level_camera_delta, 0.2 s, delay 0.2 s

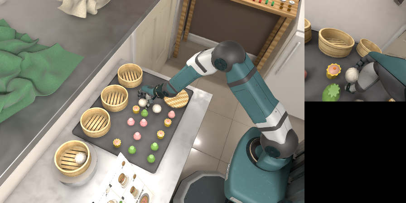R 18 996 716, -22 97 -12, -52 -1 85, 37, tips 15 11 125, 15 83 126, 6 44 74. Base. Camera 1016, 5 81 59, 100 -7 0

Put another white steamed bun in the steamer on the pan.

R500500500500500500490t500504500i500494500m500500500 B500500500
